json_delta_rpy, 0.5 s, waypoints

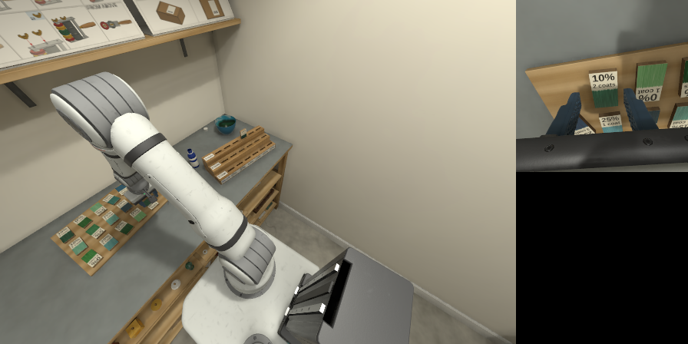R 598 33 904, 25 1 -97, -3 100 1, 52. Base. Camera -32 87 1574, 37 -53 -76, -82 -57 0

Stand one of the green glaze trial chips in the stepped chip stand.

{"arm": {"position": {"x": 1.5, "y": 4.1, "z": -39.6}, "rotation": {"roll": 0.0, "pitch": -0.4, "yaw": 0.7}}}
